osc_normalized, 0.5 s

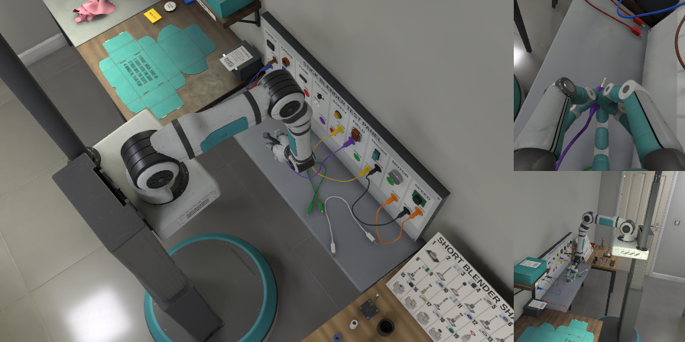R 525 74 89, 22 70 -68, 85 -48 -22, 6, tips 0 -11 140, 7 -3 138, 6 7 139, -4 13 142, -12 -9 142. Base. Camera -69 -649 1692, 25 38 -89, 75 -66 -7

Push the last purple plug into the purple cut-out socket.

[0.111, -0.068, 0.085, 0.035, -0.005, -0.541, 1.00, 0.000, 0.000, 0.000, 0.000, 0.000, 0.000, 0.000, 0.000, 0.000, -0.007, -0.004, -0.002, 0.000, 0.000, 0.000, 0.000, 0.000, 0.000]
